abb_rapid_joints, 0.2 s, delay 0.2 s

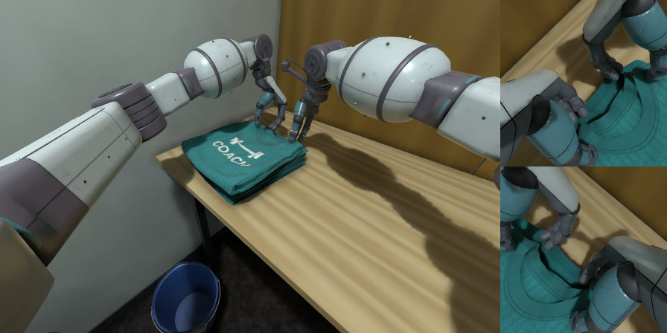R joints 130 0 -89 58 85 -79 59, 860 229 92, -40 12 -91, 92 6 -39, 50, tips 22 23 153, 30 93 155, 6 93 154. L joints 119 40 -68 57 89 -92 -19, 896 360 91, -40 12 -91, -71 58 39, 49, tips 21 -23 153, 30 -93 154, 6 -93 154. Torso joints 279. Base. Head 31 38. Camera 252 44 441, 68 41 -61, 52 -86 0
T_ROB_R: MoveAbsJ [129.6,0.5,-88.9,58.2,84.9,-78.9,58.7], vmax, fine, tool0;
T_ROB_R: g_MoveTo 49.6;
T_ROB_R: Set_thumb [21.6,23.2,153.1];
T_ROB_R: Set_index [30.0,93.4,154.6];
T_ROB_R: Set_middle [5.9,92.9,154.3];
T_ROB_L: MoveAbsJ [119.4,40.1,-68.1,57.0,88.8,-91.5,-18.6], vmax, fine, tool0;
T_ROB_L: g_MoveTo 49.3;
T_ROB_L: Set_thumb [21.4,-23.3,153.1];
T_ROB_L: Set_index [29.9,-93.2,154.5];
T_ROB_L: Set_middle [5.8,-92.7,154.1];
Set_torso [279.0];
Set_base [0.0,0.0,0.0];
Set_head [31.0,37.9];

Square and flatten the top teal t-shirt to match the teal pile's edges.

T_ROB_R: g_MoveTo 39.7;
T_ROB_R: Set_thumb [21.6,28.2,153.1];
T_ROB_R: Set_index [30.0,88.1,154.6];
T_ROB_R: Set_middle [6.0,87.5,154.3];
T_ROB_L: MoveAbsJ [119.4,40.0,-68.2,57.0,88.8,-91.6,-18.6], vmax, fine, tool0;
T_ROB_L: g_MoveTo 39.9;
T_ROB_L: Set_thumb [21.4,-28.3,153.1];
T_ROB_L: Set_index [29.9,-88.2,154.5];
T_ROB_L: Set_middle [5.8,-89.1,154.1];
Set_base [0.1,0.0,0.0];
Set_head [30.9,37.9];
